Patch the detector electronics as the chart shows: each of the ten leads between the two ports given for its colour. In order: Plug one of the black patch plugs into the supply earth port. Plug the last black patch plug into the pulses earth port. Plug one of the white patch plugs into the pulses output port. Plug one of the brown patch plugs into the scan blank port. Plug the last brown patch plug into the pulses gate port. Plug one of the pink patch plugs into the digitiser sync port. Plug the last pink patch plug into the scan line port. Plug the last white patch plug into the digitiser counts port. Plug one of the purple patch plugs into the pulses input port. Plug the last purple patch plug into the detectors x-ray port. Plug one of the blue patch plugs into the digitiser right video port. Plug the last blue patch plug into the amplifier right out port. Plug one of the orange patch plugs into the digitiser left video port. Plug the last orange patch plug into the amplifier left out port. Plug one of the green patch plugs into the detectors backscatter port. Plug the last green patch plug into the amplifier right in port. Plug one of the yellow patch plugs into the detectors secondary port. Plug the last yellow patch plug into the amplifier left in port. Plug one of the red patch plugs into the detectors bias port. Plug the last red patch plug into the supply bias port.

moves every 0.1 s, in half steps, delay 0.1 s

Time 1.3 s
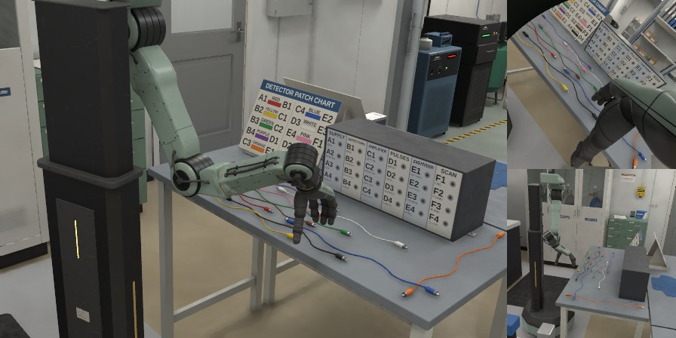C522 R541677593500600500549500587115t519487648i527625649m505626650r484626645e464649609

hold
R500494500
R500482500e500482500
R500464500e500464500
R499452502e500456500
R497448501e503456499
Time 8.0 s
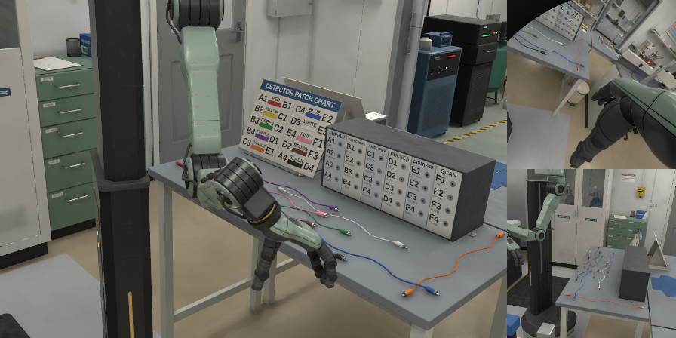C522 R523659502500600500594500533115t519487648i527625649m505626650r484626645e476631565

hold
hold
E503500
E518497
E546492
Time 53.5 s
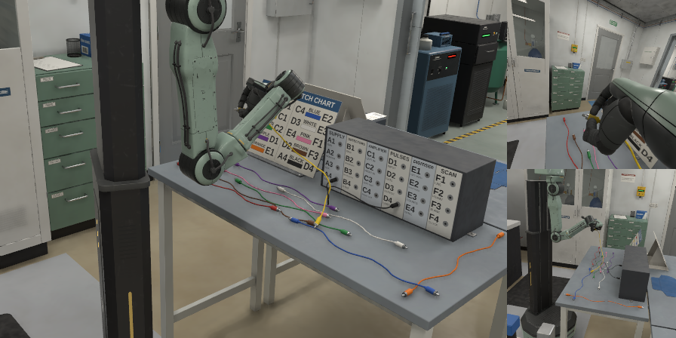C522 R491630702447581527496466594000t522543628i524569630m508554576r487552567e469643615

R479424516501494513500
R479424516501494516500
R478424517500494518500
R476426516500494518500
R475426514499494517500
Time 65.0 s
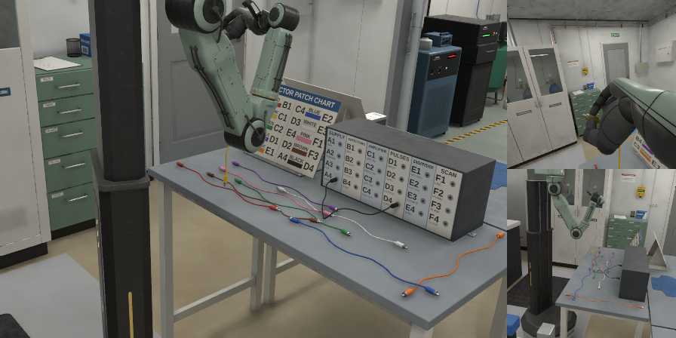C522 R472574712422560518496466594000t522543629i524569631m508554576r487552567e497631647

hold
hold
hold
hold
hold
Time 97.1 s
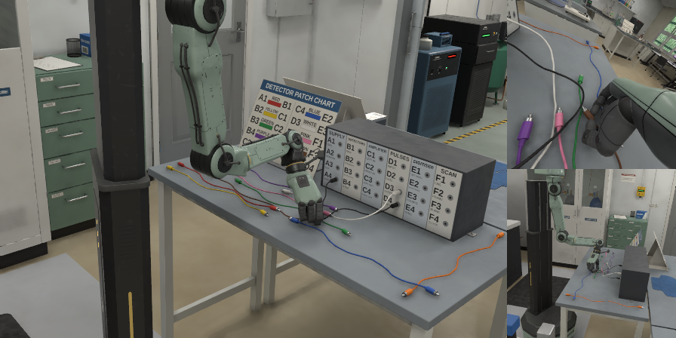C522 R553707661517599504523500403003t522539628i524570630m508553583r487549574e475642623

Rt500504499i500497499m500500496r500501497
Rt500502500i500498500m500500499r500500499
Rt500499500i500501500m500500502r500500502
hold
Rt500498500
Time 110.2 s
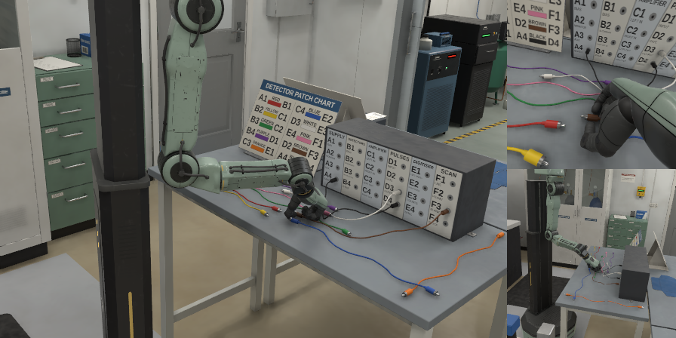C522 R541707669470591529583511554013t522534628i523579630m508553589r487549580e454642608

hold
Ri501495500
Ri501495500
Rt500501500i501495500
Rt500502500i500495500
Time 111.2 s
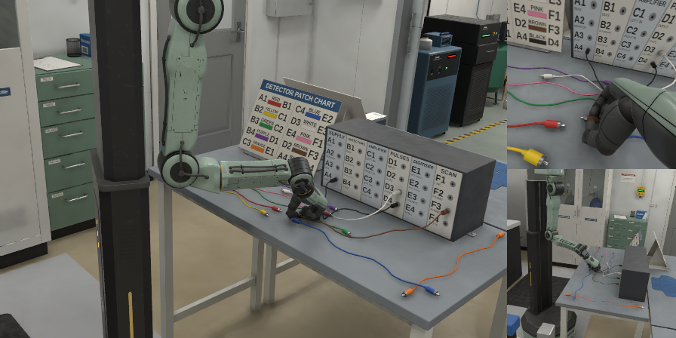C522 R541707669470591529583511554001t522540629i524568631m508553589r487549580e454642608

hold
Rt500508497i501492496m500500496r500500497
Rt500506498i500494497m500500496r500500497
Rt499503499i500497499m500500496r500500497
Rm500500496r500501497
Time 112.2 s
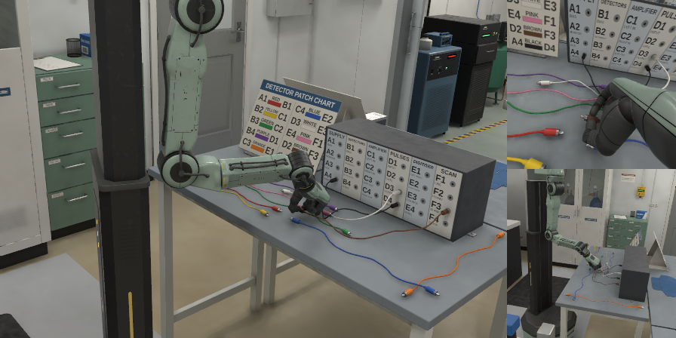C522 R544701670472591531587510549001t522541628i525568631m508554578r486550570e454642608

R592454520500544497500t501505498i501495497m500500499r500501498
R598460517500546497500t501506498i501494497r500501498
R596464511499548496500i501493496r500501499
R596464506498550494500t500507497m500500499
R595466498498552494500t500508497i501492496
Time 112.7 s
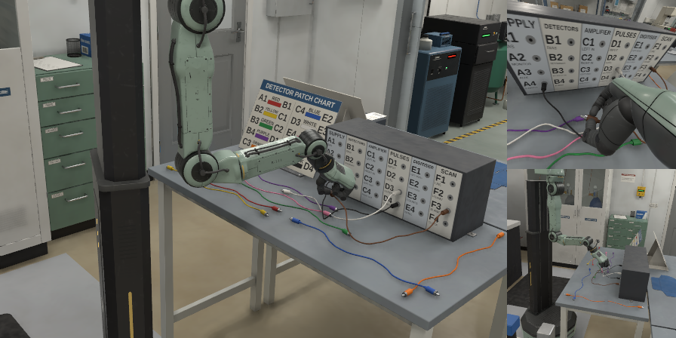C522 R570688675489591539599508509001t523541629i525567631m508554577r486551568e467643612

R593466493496554496500i502491496
R589468485496556496500
R584470477496558496500
R574472469496562496500
R564474464495562497500
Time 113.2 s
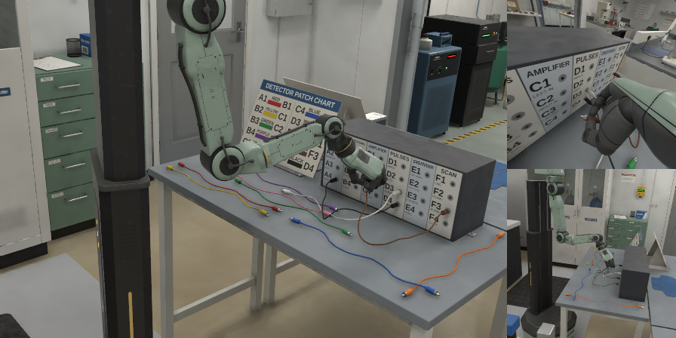C522 R596679672513592537590504457000t523541629i525567631m508554576r486552568e484641621

R553480466493558498500
R542488478494550500500
R533498495496532498500
R521502505497516500500
R508502506i501492495r500500499
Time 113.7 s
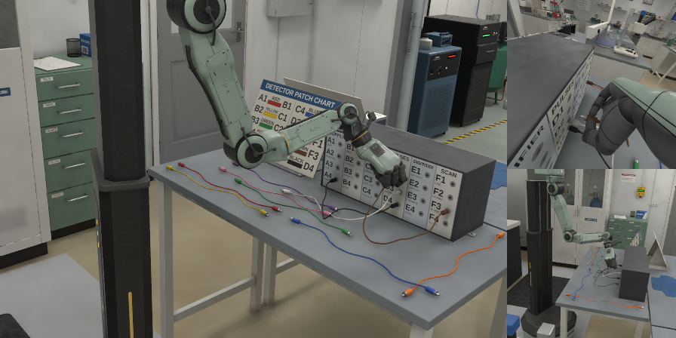C522 R611675665530592523560500420000t523541629i525567631m508554576r486552568e499635632

R503500503499502501500t500505498i501495497
Rt499504498i500496497
Rm500500501r500500501
Rt500504498
Rr500499502
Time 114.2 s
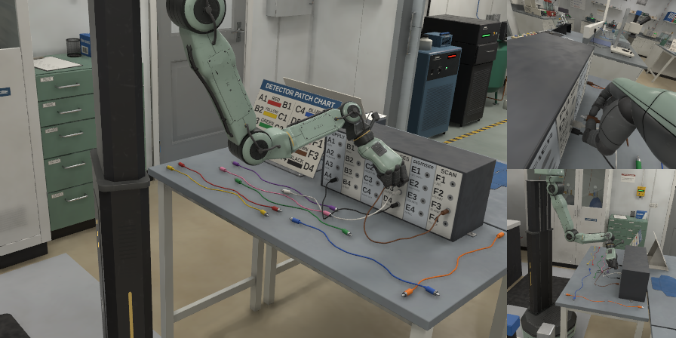C522 R612675666530593522558500419001t522541629i524567631m508554576r486552567e500634633

hold
hold
hold
R507498505499498499500t500506498i501493497m500500501
R512498508t500507497i501492496m501500500
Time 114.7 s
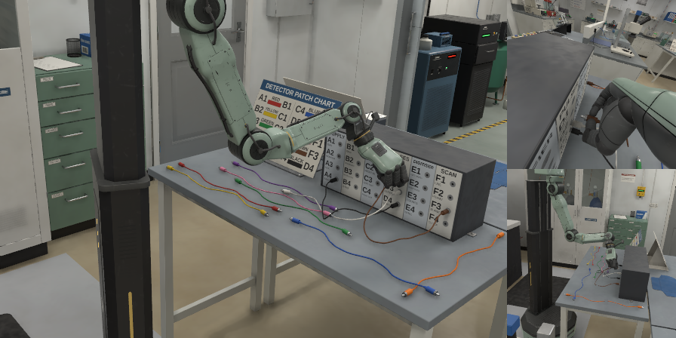C522 R612675666530593522558500419001t522541629i524567631m508554577r486551569e500634633

R514498509m500500499r500501499
R511498509t501508496i502491495
R507500507
R507500507
R507500505
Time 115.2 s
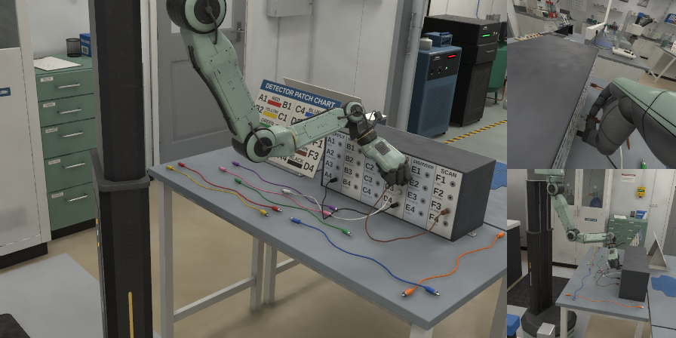C522 R615675668531593521559499419000t523541629i525567631m508554576r486552568e503633634

R507500505
R504500504
R504500504t500509497r500500499
R507500505t500510496i502489494
R507500505t501512495i502488493
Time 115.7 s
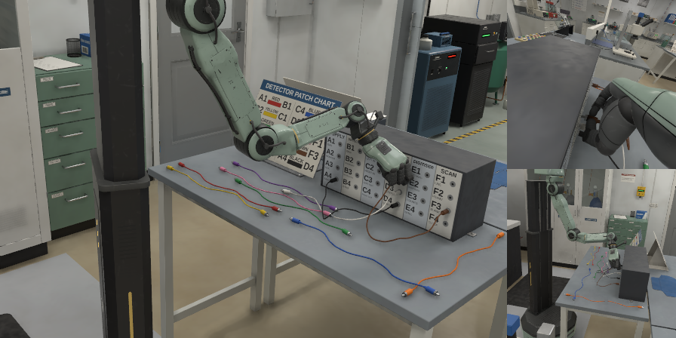C522 R617675669531593522559499419000t522541629i525567631m508554576r486552568e504632635

R505500506t502514494i502486492
R505500506t503515493i503485490
R508500506t503516492i504483489
R509500508
R509500508
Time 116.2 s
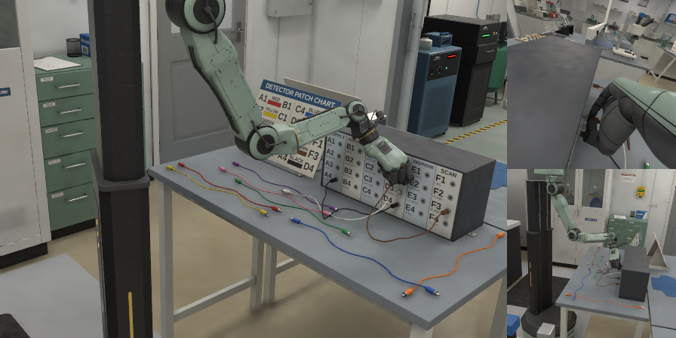C522 R617675670531593521559499419000t521541629i524567632m508554576r486552567e505631636

R511500509
R512500511
R513498512
R515498514
R515500514
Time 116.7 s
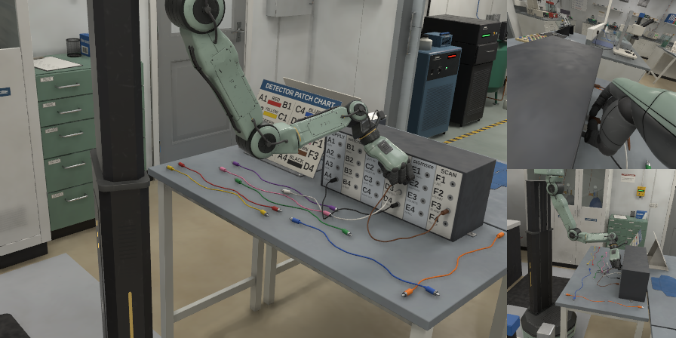C522 R618675670531593521559499419000t519542628i524567632m508554576r486552567e506631637

R513500512
hold
Rt507516493
hold
hold
R504500504t505512495i503487492
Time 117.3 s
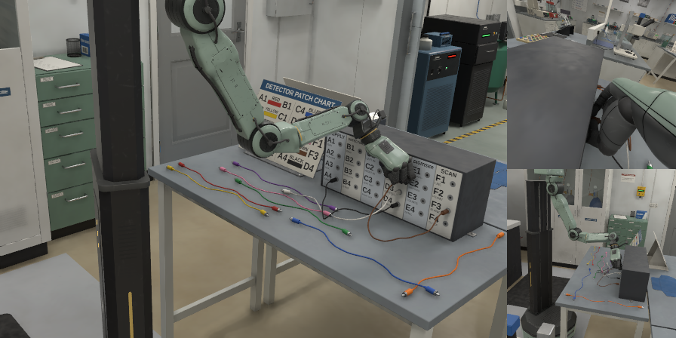C522 R619675671531593521559499419000t519542628i524567632m508554576r486552567e507630637

R497496500t502504499i501495498
R484482501499492499500t500499500i499500500
R467468508499482499500i499501500
R430472527500472500500t499498500
R401486545500464500500t500497500i500501499m500500501r500499501
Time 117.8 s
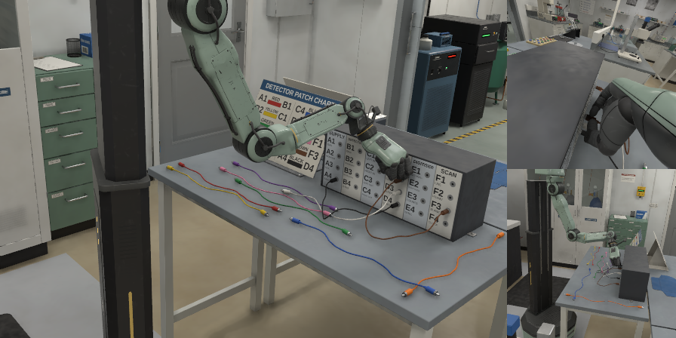C522 R614670673529593524566499425001t519541628i524569632m508554576r486552567e503633635

R392500556500462500500t501495500i499507499m500499506r500498506
R393508560501462501500t502492500i499509499m500498509
R397514562501464501500t502492501i499508499m500498509r500499506
R394516562503466500500t502496500m500500507r500499507
R393516560503466500500t501500500r500499506
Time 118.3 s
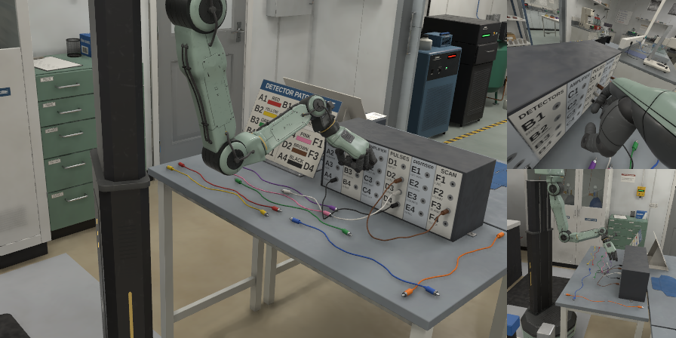C522 R584671689520592533587498452013t521532629i523578631m508551586r487549574e483640627

R394516562501466501500m500501503
R396518563501468501500
R396520563501468501500r500500501
R396522563503468503500
R394520565503468503500
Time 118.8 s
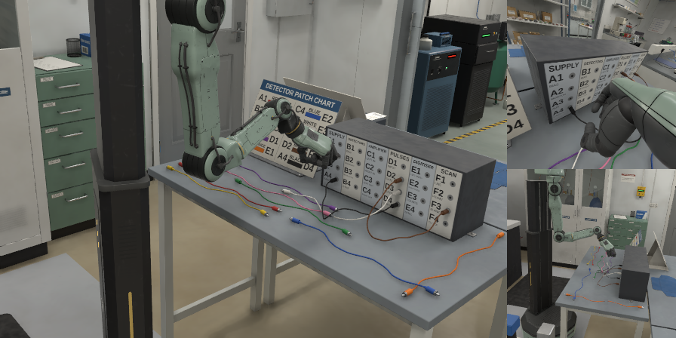C522 R555676706509592537598498480013t522533629i523579631m508552589r487548579e470643619

R394520565501466501500
R396522563501466501500
R396524563501468501500
R396522563503468503500
R396522563503466503500
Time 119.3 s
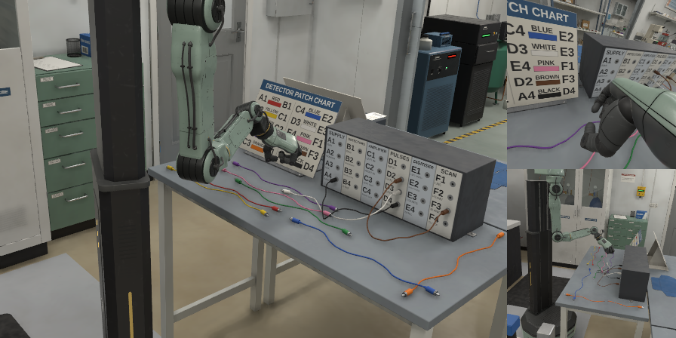C522 R526682724498592539600498510013t522533628i523579631m508552589r487548580e466643615

R397524565501466501500
R397526565501466501500
R399526564503464503500
R401528564501462504500
R407528561500464503500
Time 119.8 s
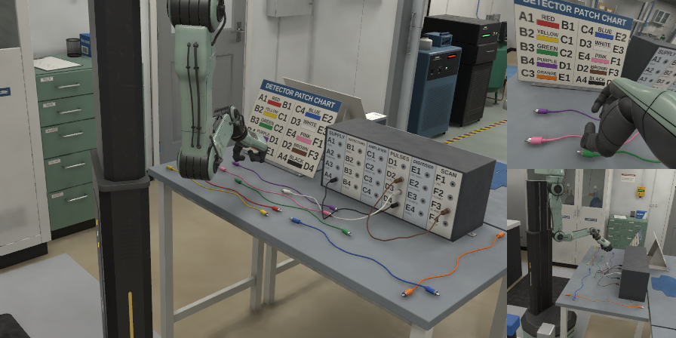C522 R497688741485592537591499541013t522533628i523579631m508552589r487548580e466643619

R426528550501468501500
R450528534501474501500
R473518518503486503500
hold
hold
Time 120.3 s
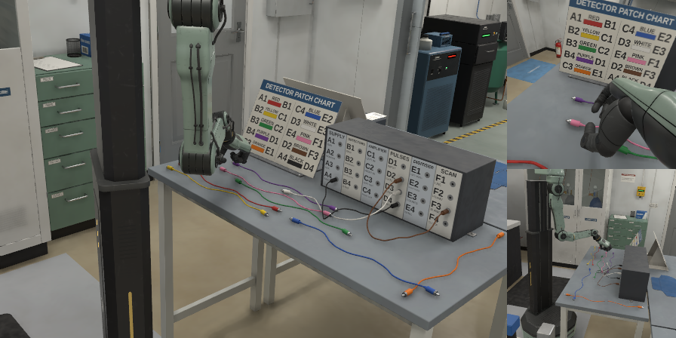C522 R482695751476591533580500560013t522533628i523579631m508552589r487548580e466642625

hold
R492510509500498500500
R485520519500496500500
R479526527500496500500
R476532530499496499500
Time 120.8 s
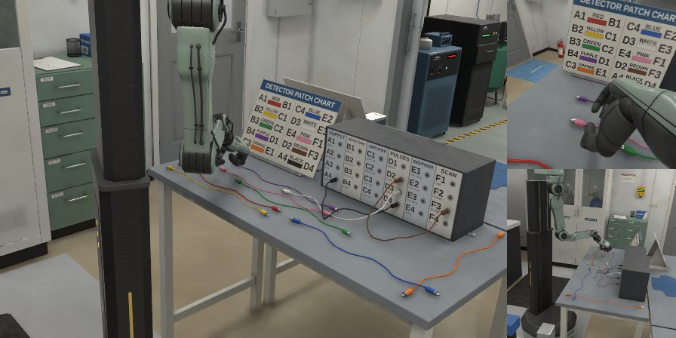C522 R479699755475591533579500561013t522533628i523579631m508552589r487548580e466642629

R482536522
R491536511
R497528503
R500518500
hold
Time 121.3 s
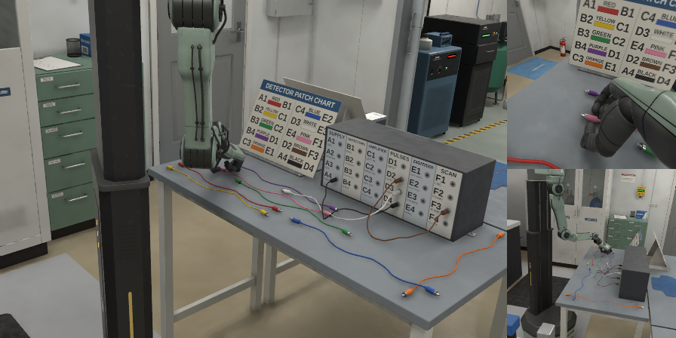C522 R476707758475592532578500562013t522533628i523579631m508552589r487548580e466641633

R500502500
Rt500501500i500498500
Rt500505500i500495500
hold
Ri500495500
Ri501495500
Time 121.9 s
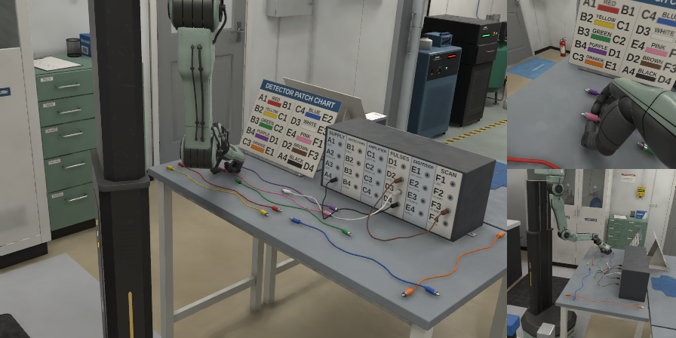C522 R476707758475592532578500562008t522537629i524575631m508552589r487548580e466641633

Rt500501500i501495500
Rt500502500i501494500
Rt500502500i500495500
Rt501500500i500499499
Rt500502499i500498498m500500499r500500499
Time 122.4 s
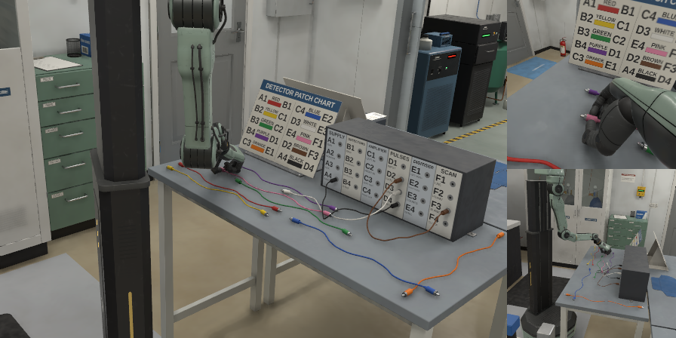C522 R476707758475592532578500562002t522539629i524568632m508552589r487548580e466641633

Rt501505497i501495496m500500496r500500496
Rt501508496i502492496
Rt501507497m500500496r500500496
Rt500508497m500500496r500500497
Rt501508497i501493497m500500496r500500497
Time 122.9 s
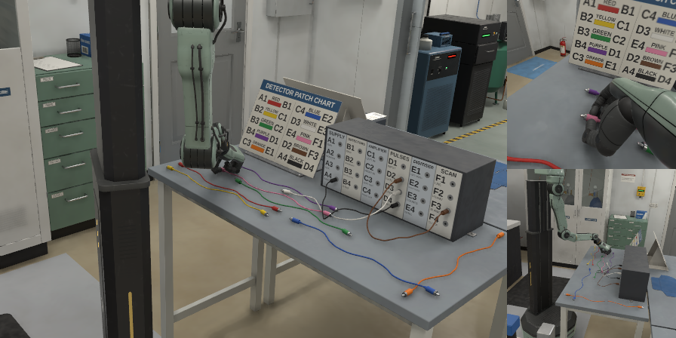C522 R476707758475592532578500562000t522540628i525567630m508552585r487549576e466641633

Rm500500496r500500497
Rm500500496r500501497
R499496499
R496478493506504498500m500500497r500501497
R492454485513508494500
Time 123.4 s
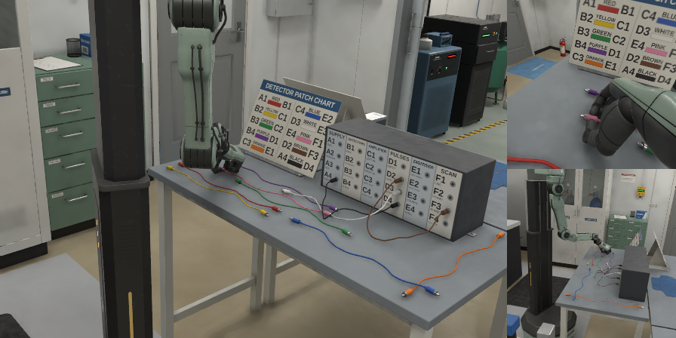C522 R476707758475592532578500562000t522541628i525567630m508553579r487549571e466641633

R486422472518516487500m500501498r500501497
R481400461521524484500
R483390456522530483500
R485386459521532481500
R490386461518530481500
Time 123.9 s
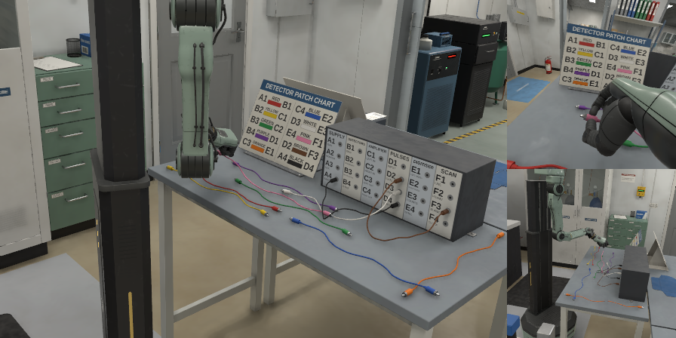C522 R474684750493586550587480545001t522541628i525567630m508554577r487551568e464643619

R494386460515530481500
R497386460512532481500
R499386460511534479500
R505388461508534479500
R512388462507532481500
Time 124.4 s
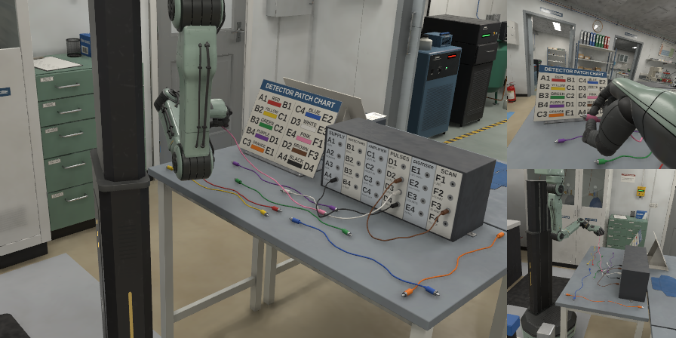C522 R474649738529575559590457511001t522541628i525567630m508554577r487551568e461643621

R519388461505534482500
R526388460504534480500
R534392459502534482500
R541396458501536486500
R551400458499536487500
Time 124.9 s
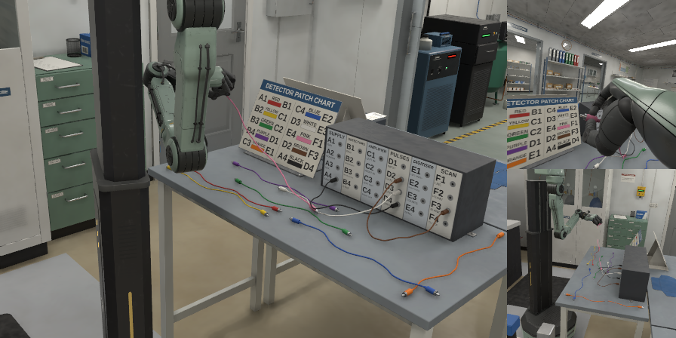C522 R481621727555566551582444484001t522541628i525567630m508554577r487551568e457641629

R559406455499536487500
R571414453500536492500
R582424451499534496500
R592436447500534500500
R599450446503532503500
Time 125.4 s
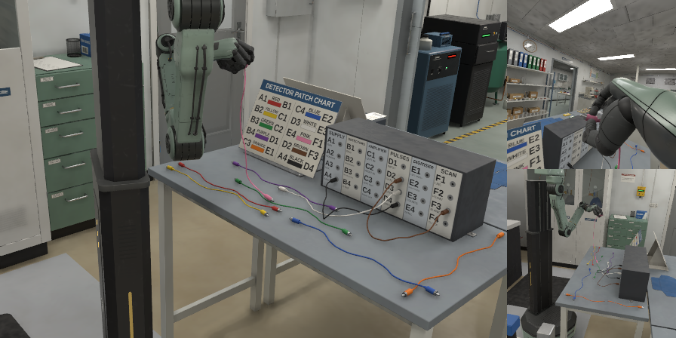C522 R502594712574562528567439458001t522541628i525567630m508554577r487551567e456637645

R604468445504530504500
R610482443505528509500
R611498441508526512500
R611510441509522513500
R610522443510520515500
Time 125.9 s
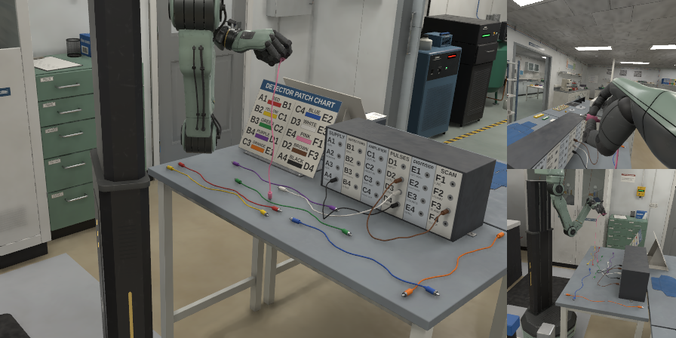C522 R528589698573567513559446440001t522541628i525567630m508554577r487551567e465635650

R607534442510518518500
R604544442513514518500
R601552442513512518500
R600558443514510519500
R595564445514510519500
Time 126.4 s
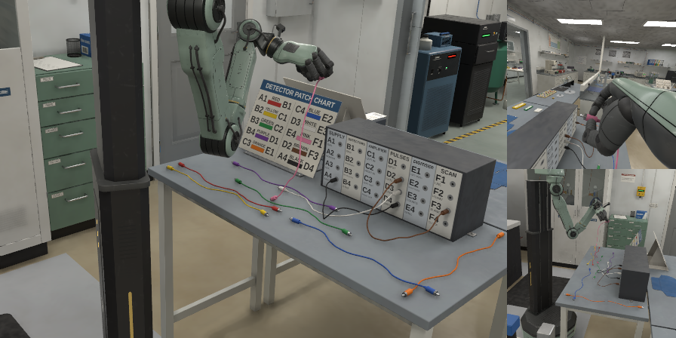C522 R557600682563577511557464426001t522541628i525567630m508554577r487551567e480636646

R592572447514508519500
R589576450514506519500
R585580451514504519500
R582584451514502519500
R579590454514502519500
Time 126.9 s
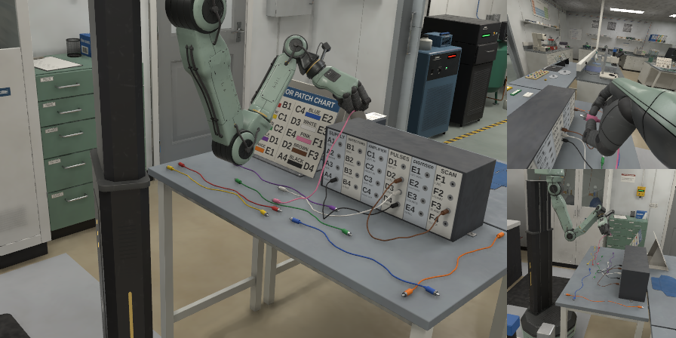C522 R582621668548586519557486419001t522541628i525567630m508554577r487551568e490637636

R578594455516502518500
R575596458516502518500
R570600459514500519500
R569602463513498518500
R566604466515498516500
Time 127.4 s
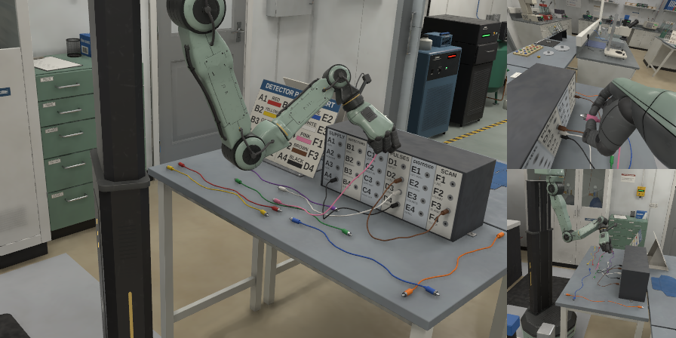C522 R602647657531590531556509418001t522541628i525567630m508554577r487551567e497636628

R563608471515498516500
R558610475513498515500
R553604482511498512500
R547598487509498510500
R540590494508498509500
